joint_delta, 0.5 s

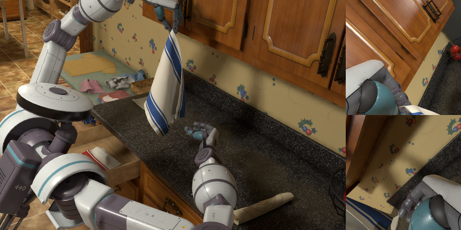R joints -38 108 73 126 142 -2 40, 676 -98 1120, -3 100 -9, 100 3 -3, 27, tips 21 34 153, 30 82 154, 6 81 154. L joints -10 141 101 88 101 -78 17, 682 79 1492, 34 -6 -94, -73 61 -31, 0, tips 20 -48 154, 30 -64 155, 6 -59 153. Torso joints 302. Base. Camera -306 -1171 1957, 55 68 -47, 79 -60 6

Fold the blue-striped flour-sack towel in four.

R532507464505500521506499t500501500i500499500m500500500 L513496487517478501550500t505465484i498525488m501509495 B500500500
